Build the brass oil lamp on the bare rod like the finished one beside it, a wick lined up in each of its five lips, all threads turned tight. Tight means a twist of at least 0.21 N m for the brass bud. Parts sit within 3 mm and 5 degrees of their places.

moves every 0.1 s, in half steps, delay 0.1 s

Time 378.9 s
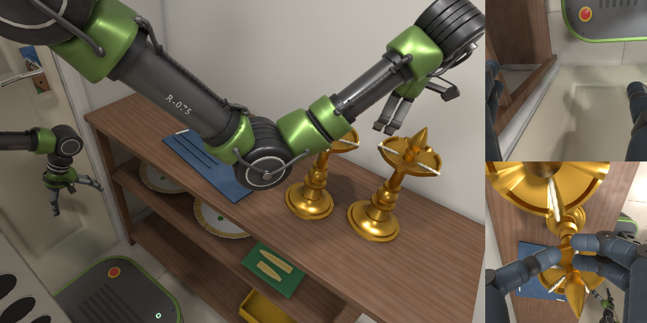C542 R577586384492600502456498410008t500487630i512512631m488512631e510587352 L375702418513599512428517433126t500575645i512426647m488426647e326599374

R356466551515494476500
R362506561507486483500
R369540567499480490500
R384572571493476496500
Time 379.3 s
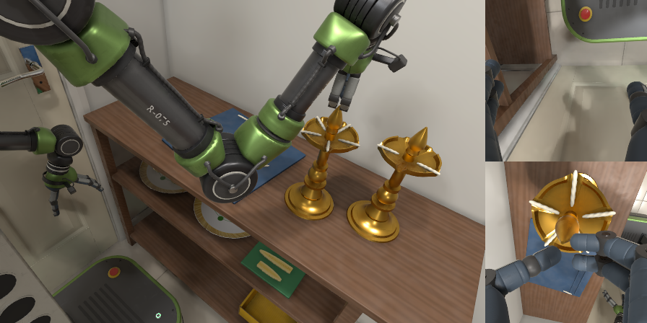C542 R554579392507599513459514410008t500487630i512512631m488512631e495597353 L375702418513598512428517433126t500575645i512426647m488426647e326599374

R397592571488472500500
R411608570487468499500
R425618566487466499500
R439628562488462500500
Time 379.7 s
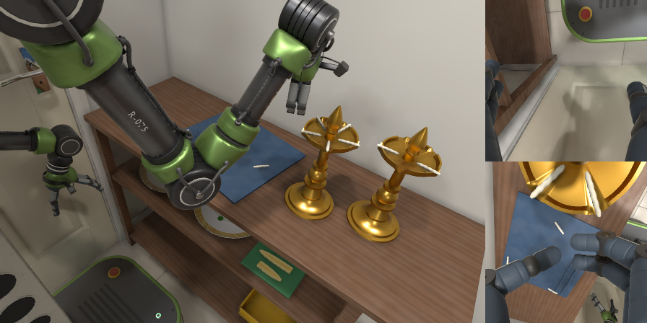C542 R536593404507599508473510404008t500487630i512512631m488512631e478605355 L375702418513598512428517433126t500575645i512426647m488426647e326599374

R450636557490460501500
R459642553491460504500
R467646548493462505500
R473646540494464506500
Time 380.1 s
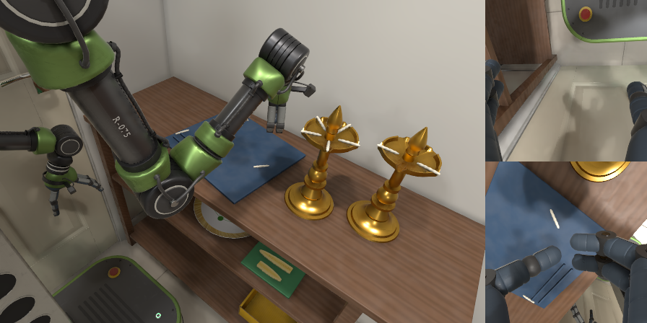C542 R527616414505600502495503400008t500487630i512512631m488512631e466608352 L375702418513598512428517433126t500575645i512426647m488426647e326599374

R477644533497466505500
R484626525499474506500
R489600517500482504500
R493560508501490503500
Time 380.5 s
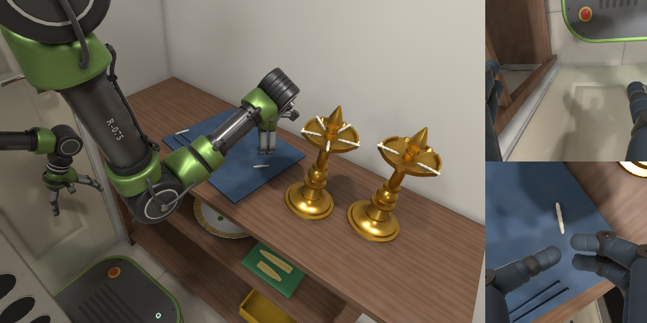C542 R523640420501600500515499401008t500487630i512512631m488512631e462609350 L375702418513598512428517433126t500575645i512426647m488426647e326599374

R496528503
hold
hold
hold
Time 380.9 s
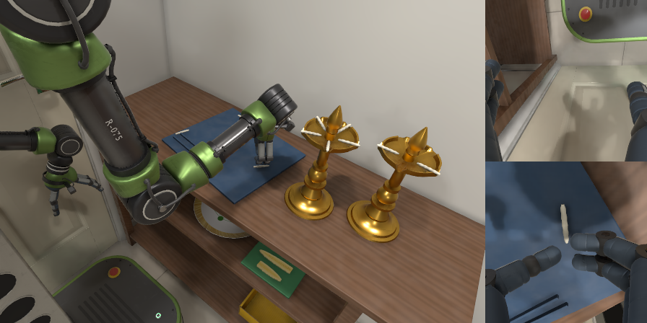C542 R522648421500600500519500402008t500487630i512512631m488512631e461610349 L375702418513598512428517433126t500575645i512426647m488426647e326599374

hold
hold
R501498498
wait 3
R499514497t500496500i500504500m500504500
R498528499
